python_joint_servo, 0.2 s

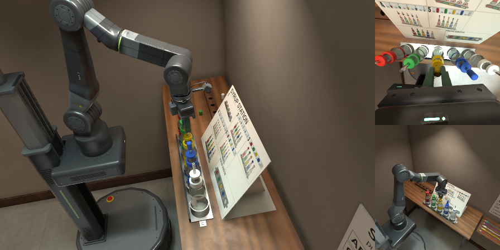R joints 20 24 87 0 69 -29, 461 -214 248, 0 0 -100, 16 -99 0, 16. Torso joints 501. Base. Camera 425 -963 892, 4 76 -65, 98 -15 -11
arm.servo_j([0.346, 0.415, 1.513, 0.003, 1.209, -0.511])
arm.gripper.move(0.016)
torso.move(0.501)
base.move(0.000, 0.000, 0.000)

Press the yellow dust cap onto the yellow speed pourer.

arm.servo_j([0.348, 0.409, 1.504, 0.005, 1.224, -0.513])
arm.gripper.move(0.000)
